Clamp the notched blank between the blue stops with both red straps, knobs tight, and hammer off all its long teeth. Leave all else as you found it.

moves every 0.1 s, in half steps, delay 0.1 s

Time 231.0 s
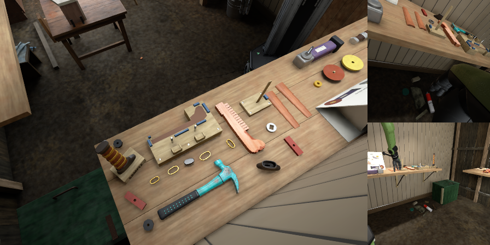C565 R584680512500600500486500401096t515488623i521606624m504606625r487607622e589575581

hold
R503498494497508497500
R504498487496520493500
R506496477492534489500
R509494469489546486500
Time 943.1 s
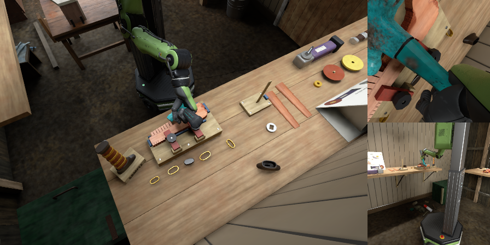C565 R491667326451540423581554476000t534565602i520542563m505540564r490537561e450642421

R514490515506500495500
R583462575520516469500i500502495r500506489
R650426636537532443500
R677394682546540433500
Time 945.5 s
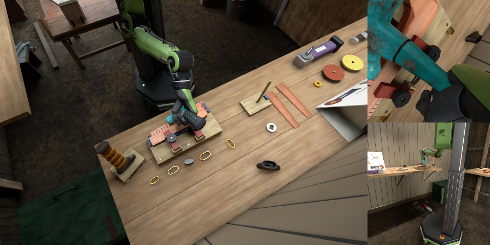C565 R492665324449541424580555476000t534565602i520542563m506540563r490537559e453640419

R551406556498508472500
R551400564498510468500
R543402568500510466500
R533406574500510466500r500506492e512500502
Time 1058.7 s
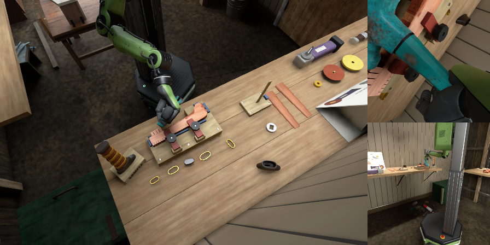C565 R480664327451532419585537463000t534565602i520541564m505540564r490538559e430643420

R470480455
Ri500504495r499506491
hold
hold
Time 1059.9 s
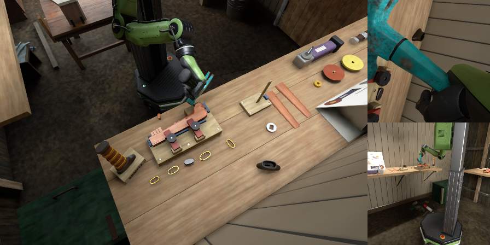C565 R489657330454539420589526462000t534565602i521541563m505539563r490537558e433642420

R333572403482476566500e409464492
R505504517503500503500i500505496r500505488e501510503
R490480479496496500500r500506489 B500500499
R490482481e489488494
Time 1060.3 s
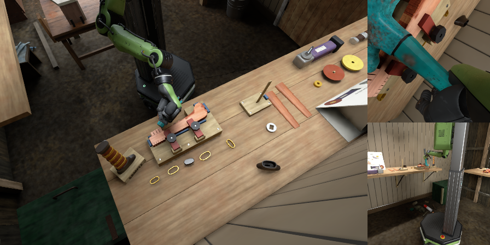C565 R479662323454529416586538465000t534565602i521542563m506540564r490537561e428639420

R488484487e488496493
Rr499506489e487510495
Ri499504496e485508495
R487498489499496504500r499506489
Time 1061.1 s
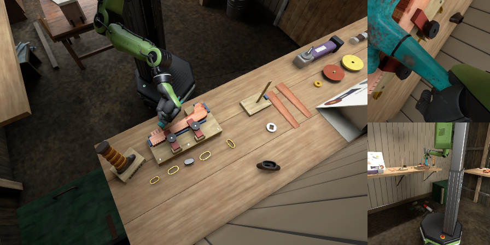C565 R479659323454529416586536465000t534565602i521542563m506540564r490537560e428638420

R503396520503510516500
R507386534505514515500e527480478
R505400538505514510500e527490480
R502438530506510506500e523502485
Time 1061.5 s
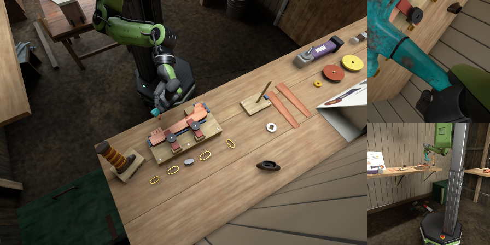C565 R478636328443523421578545457000t534565602i520542563m505539563r490537559e431632415

R500468513m500510499e514500492
Re508504496
hold
Re507508498
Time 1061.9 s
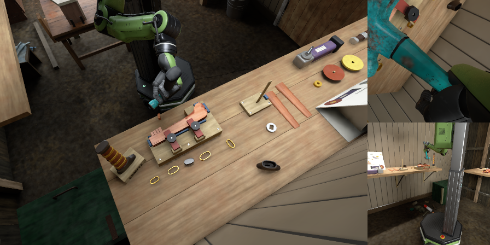C565 R477632329441522422576547455000t534565602i520542563m505539563r490537559e432631414

R507498505e510514497
R505502504
hold
R506500502m500510500
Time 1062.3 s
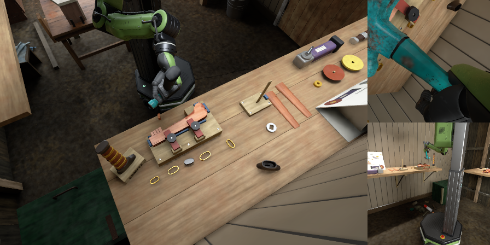C565 R477632329441522422576547456000t534565602i520542563m505539563r490537559e431629415

R508510503e509516499
R508524503r500506491e508530501
R508542503e508542501
R509548503e508546503
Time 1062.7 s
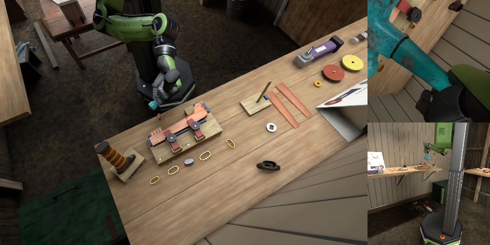C565 R477637329441523422576547456000t534565602i520542563m506540563r490537559e430633415

R509544503e508546501
R509538503e509544499
R508538503e511544500
R508538503m499510500e511544500
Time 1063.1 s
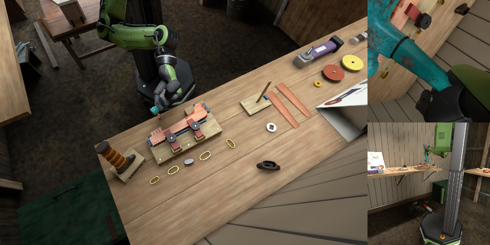C565 R477646329441523422577547456000t534565602i520542563m506540563r490537559e430641415

R508538503504500499500e511544500
R509534503i500505495e511540500
R509530503e511538500
R509530503e509538499
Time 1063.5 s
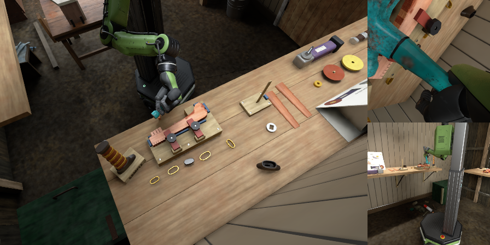C565 R477653329441523422576547456000t534565602i520542563m505540563r490537559e431649415

R508530503e509538499
R508528503e510538497
R508516503e510534497
Re510522497
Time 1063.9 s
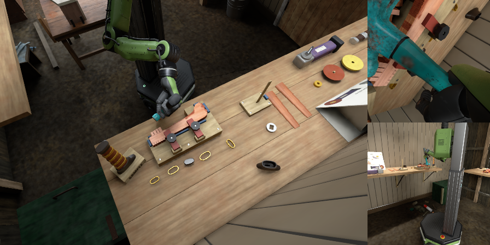C565 R477659329441523422576548456000t534565602i520542563m505540563r490537559e431654415

Re510514497
R508500503e510516497
Rr499506492e510516497
R506500502
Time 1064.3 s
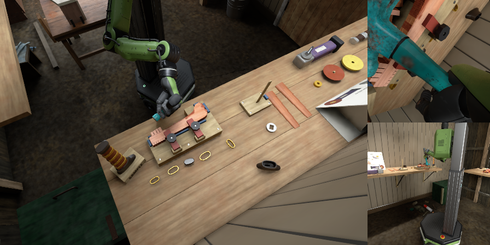C565 R477659329441523422576548456000t534565602i520542563m505540563r490537559e431654415

hold
R507498505503498497500
R554478539505502470500e531516503
R621444595507510428500e575538504
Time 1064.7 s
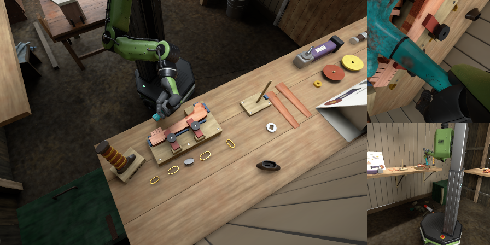C565 R477658329442524422577546456000t534565602i520542563m505540564r490537559e430653415

R664410641514512399500
R659382658517512389500e623532513
R569450568506506443500e544522503
R441568417488494527500i501505496e426502494
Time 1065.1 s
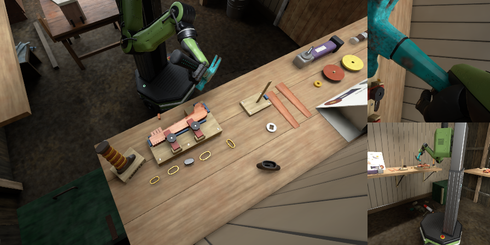C565 R507642356466560428587492451000t534565602i520542563m505540564r490537559e447658417

R334634309473486586500r500506491e338460488
R272632297471482602500e321426488
R316578364481482576500e376434491
R497502503501496504500e496506499
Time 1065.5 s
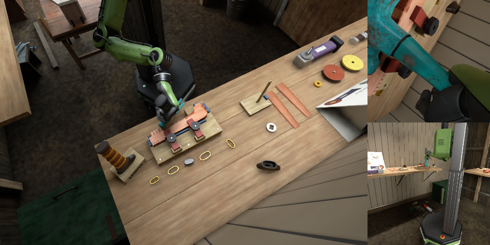C565 R475661323450524417585528456000t534565602i521543564m505540566r490538566e422651416

R490484486496496500500m500509498
R487486484i499504495e484484496
R486488493e489496496
Rr499506489e491508495
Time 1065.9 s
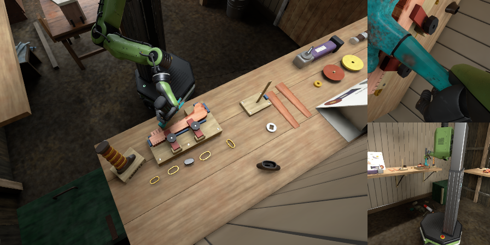C565 R476661325450527418586527457000t534565602i521542563m506540564r490537561e422648416

Re489506494
R486494491501498504500
Rm500509498e490492498
R509484512504498495500
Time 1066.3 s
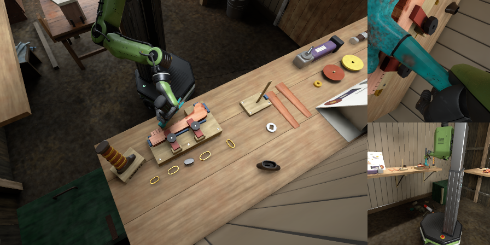C565 R476660325450527418586527457000t534565602i521542563m506540564r490537561e421646417

R578464567512504468500r500506489e545532506
R643428622520510439500m499509498e597560510
R673404667528510423500e642574513
R630410635523504442500r499506490e621546512
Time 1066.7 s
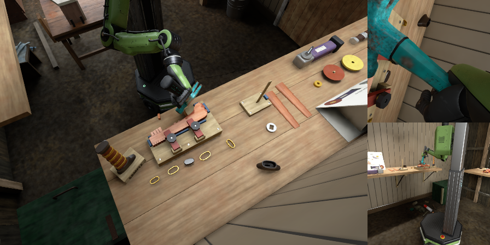C565 R499649345460552425589500454000t534565602i521542563m506539563r490537559e437654419

R501504496501494509500e504506501
R373600358481486570500
R286630306474482595500
R262602325476476595500r499506491
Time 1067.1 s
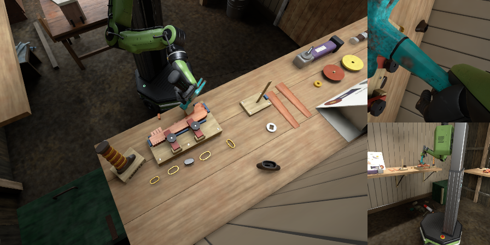C565 R481660328452531418587525458000t534565602i521541563m505539563r490537558e424648417

R384538428488486549500
R501490498498496499500i500504496
R488478481496496500500m500510499
hold
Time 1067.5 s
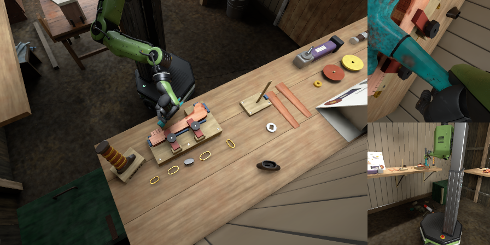C565 R477661325453526416587528460000t534565602i520541562m505539563r490537560e421646417

R488494493
hold
R497490497500498500500i500505497r500506490
R559466549510506472500
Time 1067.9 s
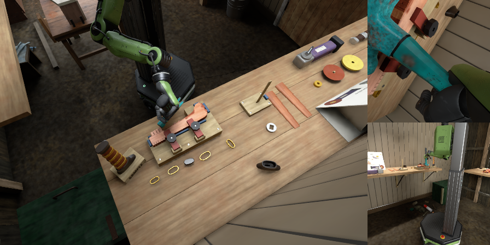C565 R477660325452527416587528459000t534565602i521541563m506540563r490537559e421646417

R630430609524514441500e597548508
R675392662531518420500m499510500e649564512
R662388670534514425500e661556514
R548466549512502483500e552518504
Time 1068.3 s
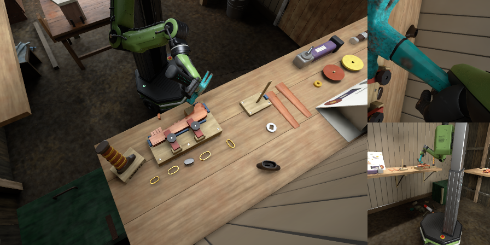C565 R506644352465561429587494452000t534565602i521542563m505539563r490537558e445655419

R411578393485488552500e422484493
R305640307473482592500e341456486
R261624310472474600500e339430486
R346564397483480564500r499506492e403450492
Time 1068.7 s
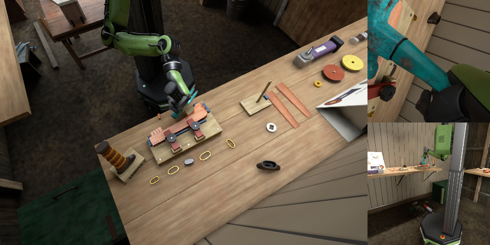C565 R476661323452527417586530460000t534565602i521542563m505540565r491537562e422645417

R526494529506502496500r499505488e515520501
R489480483495496502500r499506489
R487484484r499506489
R486486491m500509498e491490497
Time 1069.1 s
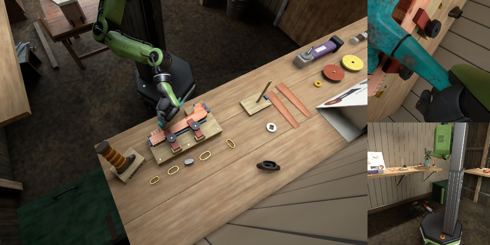C565 R477661324452528417587529460000t534565602i521542563m505540565r490537561e423645417

Re491498497
Re489508494
R488494491499496504500
hold
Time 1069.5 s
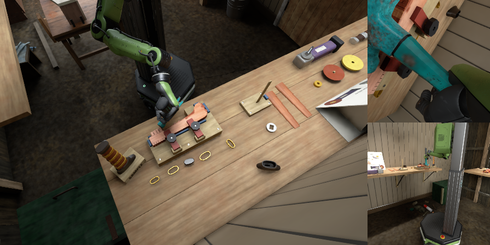C565 R477660324452528417587529460000t534565602i521542563m505540564r490537561e422644418

R523482519506502489500
R595456573516510461500e564534506
R654420627526516435500r499506490e609556510
R676400664534514425500e648566515
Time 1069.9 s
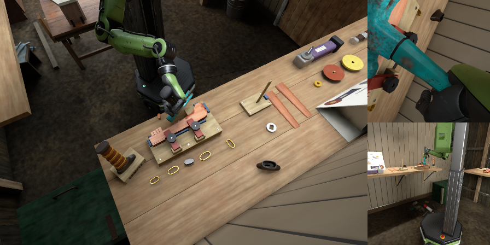C565 R492654337456547423589511456000t534565602i521542563m505540564r490537559e433649419

R608428605m499509498e601534509
R471530464496492522500e480502497
R346614346476482576500e383470487
R274626315471476596500e346442484
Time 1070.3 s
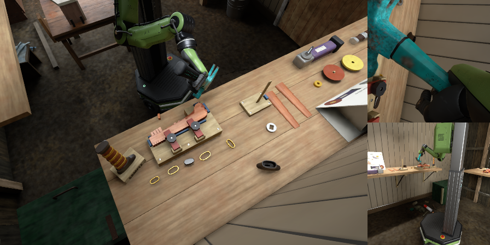C565 R492655336455543422589517458000t534565602i521541563m505539563r490537558e433649419

R267594344475472591500m500510499e366430487
R420526456492486533500r500506491e452476497
R495486492497496501500
R488482485e485484494
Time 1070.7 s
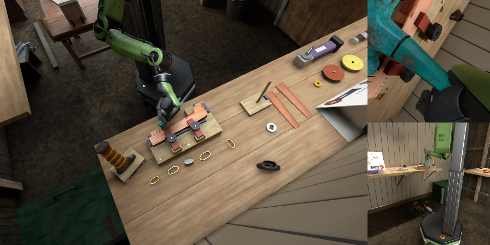C565 R478661324452528417586532461000t534565602i521542563m505540564r490537560e424643418

Ri500504496e489496494
R491498497e493512495
Re491510495
R490496492
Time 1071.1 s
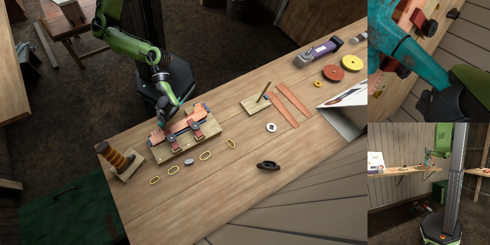C565 R478660324453529417587530461000t534565602i521542563m505540564r490537560e424642418

R488496493
R505490508503500497500
R579462559514508469500
R652426615525514439500i499504496r499506490
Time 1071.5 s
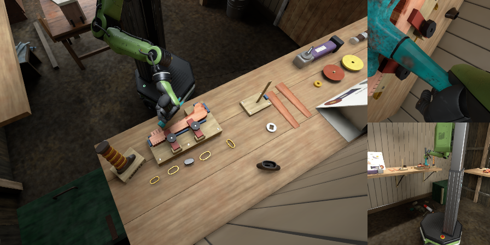C565 R482658328453535419588524459000t534565602i521542563m505539563r490537558e427643419

R686390661534516425500
R647396645531510439500
R520494516506496500500e519506505
R384602375482482561500r499506491e410488490
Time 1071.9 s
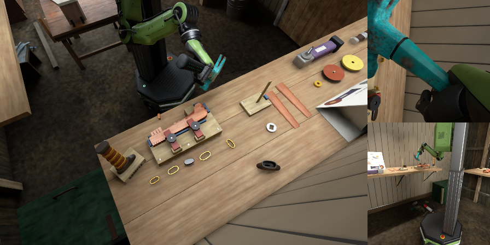C565 R508643350464558427590501456000t534565602i520541563m505539563r490537559e445648421

R290648317472476594500e354470485
R263616328472470594500i500505496r499506492e356442486
R368554420e421466495
R505490510503500499500m500509498r500504486
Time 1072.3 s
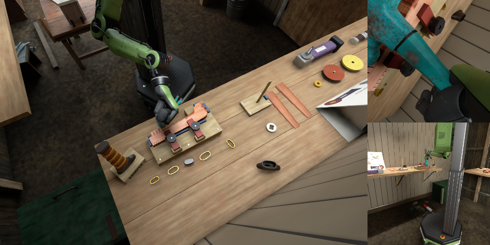C565 R479663325453529417586535464000t534565602i520542563m505540564r490537560e427643419

Rr500506490e481484493
R487492489e489498496
R490504498e492514497
Ri501504496e491512495
